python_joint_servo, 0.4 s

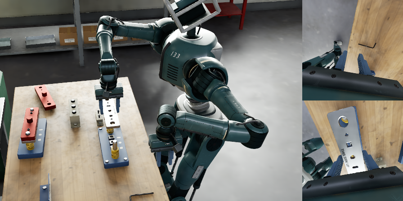R joints 107 -1 -101 82 -72 82 -4, 416 86 189, 0 -1 -100, 99 -10 0, 56. L joints 123 101 -114 124 -89 101 -71, 297 429 168, 0 -1 -100, 99 -11 0, 32. Torso joints 452. Base. Camera 703 1416 1154, -28 -78 -56, -95 32 2
right.servo_j([1.866, -0.022, -1.757, 1.433, -1.250, 1.437, -0.063])
right.gripper.move(0.056)
left.servo_j([2.154, 1.755, -1.983, 2.168, -1.553, 1.763, -1.240])
left.gripper.move(0.032)
torso.move(0.452)
base.move(0.000, 0.000, 0.000)

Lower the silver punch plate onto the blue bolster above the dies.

right.servo_j([1.793, -0.113, -1.810, 1.353, -1.297, 1.374, -0.055])
right.gripper.move(0.046)
left.servo_j([2.154, 1.754, -1.983, 2.171, -1.554, 1.763, -1.236])
